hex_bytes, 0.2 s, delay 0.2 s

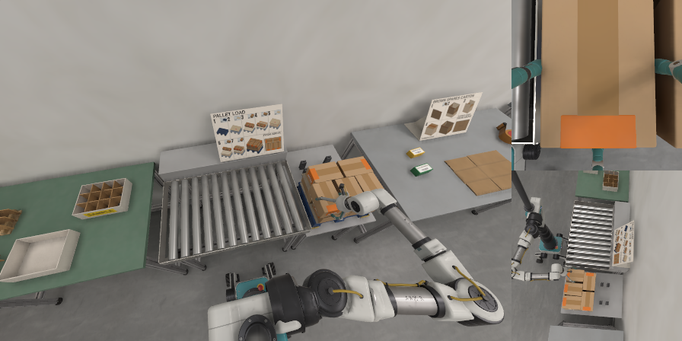R 397 960 404, -8 92 39, 94 20 -27, 124, tips 0 -71 199, 63 38 200, -53 32 200. Base. Head -12 57. Camera 1066, -1 84 54, 100 1 0

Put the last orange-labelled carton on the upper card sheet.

8008008008008008003898007C77FE83281A7FE7AF82D7FF800800800800800
